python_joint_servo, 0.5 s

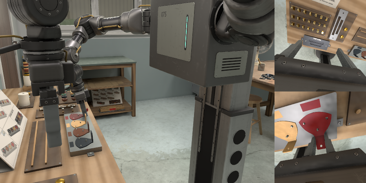R joints 87 54 -121 110 -64 -3 -34, 376 -390 26, -19 1 -98, -4 -100 0, 26. L joints 116 31 -115 101 -75 20 158, 536 249 272, 0 0 -100, 0 -100 0, 110. Torso joints 734. Base. Camera 539 655 450, -38 -88 -29, -92 39 1
right.servo_j([1.516, 0.944, -2.119, 1.919, -1.125, -0.060, -0.598])
right.gripper.move(0.026)
left.servo_j([2.032, 0.532, -2.014, 1.763, -1.302, 0.349, 2.761])
left.gripper.move(0.110)
torso.move(0.734)
base.move(0.000, 0.000, 0.000)

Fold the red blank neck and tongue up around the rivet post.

right.servo_j([1.486, 0.731, -2.158, 1.541, -1.307, 0.366, -0.783])
right.gripper.move(0.000)
left.servo_j([2.033, 0.533, -2.014, 1.764, -1.302, 0.350, 2.761])
